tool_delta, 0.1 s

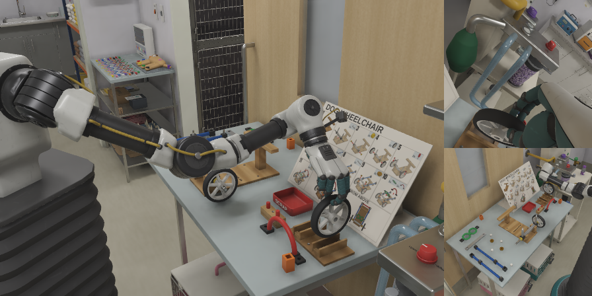R 247 565 903, 0 100 0, 43 0 -90, 15, tips 15 31 124, 24 61 125, 7 61 125, -9 41 58, -21 40 52. Base. Camera 734, -2 42 91, 100 5 0

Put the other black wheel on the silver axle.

R500499500500500499485t502517495i499492497m499491496r499500499l500500500 B500500500
